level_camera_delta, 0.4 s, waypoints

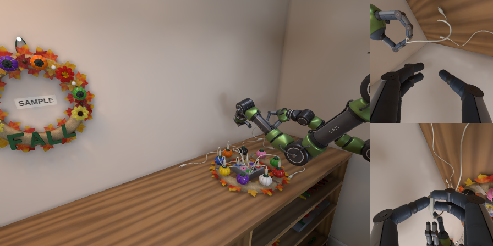R 535 419 1235, -70 56 44, 7 68 -73, 5, tips 0 -12 128, 12 9 129, -12 11 130. L 393 387 1196, 55 39 74, -70 70 15, 29, tips 0 24 145, 12 -23 147, -12 -23 147. Base. Camera 630, -1 31 95, 100 3 0

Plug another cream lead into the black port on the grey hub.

R459547500494477511495t500508495i500494497m500491495 L562527534495510497500t500500500i500500500m500500500 B500500500
